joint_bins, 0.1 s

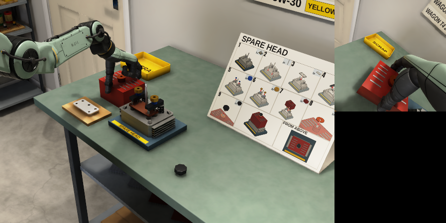R joints -31 47 40 -17 -53 30, 762 380 67, 0 0 -100, 99 14 0, 99, tips 19 -6 150, 31 113 150, 8 113 150, -14 51 67. Torso joints 752. Base. Camera 111 -810 785, 49 69 -53, 81 -58 0

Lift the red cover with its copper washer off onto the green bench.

128 128 129 128 128 128 216 128 125 127 128 130 128 128 130 128 128 128 128 128 128 128 128
